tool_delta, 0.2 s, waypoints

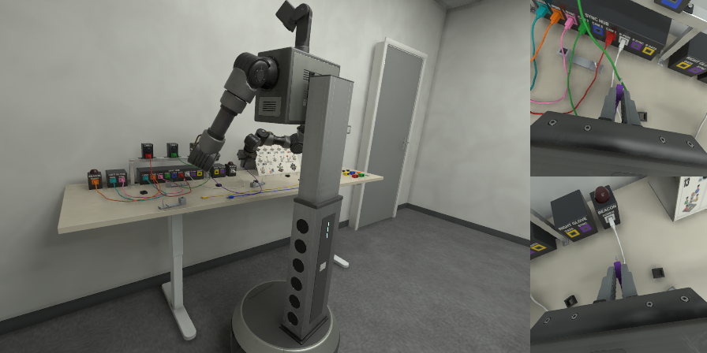R -120 309 1558, -27 77 57, 90 -1 43, 11. L -335 308 1410, -44 78 45, 72 0 70, 11. Base. Camera 429, 1 23 97, 100 -6 0

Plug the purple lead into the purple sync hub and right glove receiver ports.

R510461542507499492489 L513510544493500509489 B500500500
